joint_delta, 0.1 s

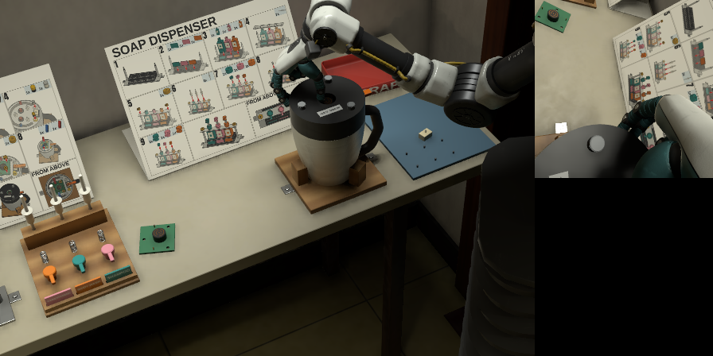R joints 25 22 99 21 -99 7, 497 -352 1009, -23 2 -97, 97 -6 -23, 54, tips 14 14 124, 23 82 125, 6 83 125, -10 40 61, -21 39 55. Torso joints 452. Base. Camera 206 1011 2150, 19 -69 -70, -98 -20 -7

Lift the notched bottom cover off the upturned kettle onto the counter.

R500504510503495505485t502530493i499486498m500485497r500501497l500500498 B500500500
